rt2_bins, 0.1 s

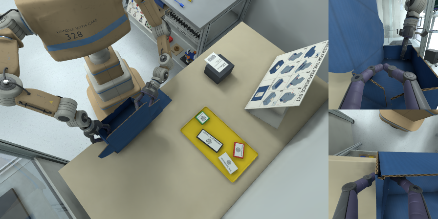R 491 -163 827, 17 16 -97, -30 95 11, 29, tips 0 -22 146, 0 23 146. L 475 46 878, 55 -83 -8, -84 -55 -4, 0, tips 0 6 144, 0 -7 144. Base. Camera 873 -12 1860, -33 17 -93, 48 88 -1

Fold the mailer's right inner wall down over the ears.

0 128 127 128 133 128 128 253 128 130 128 128 126 128 128 128 128 128 128 128 255 128 128 128 128 128 128 128 128 128
